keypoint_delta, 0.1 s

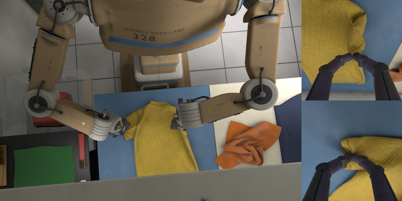R -121 1136 4, 11 98 -14, 80 -1 60, 0, tips 0 -6 145, 0 4 145. L 128 1061 19, 2 98 -18, 99 1 16, 0, tips 0 10 147, 0 -5 146. Base. Camera 1972, 0 99 12, 100 0 0

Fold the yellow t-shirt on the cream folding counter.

R500501500499501501499501501t500529481i500461468 L483506500499501500499501498t500482492i500521489 B500500500
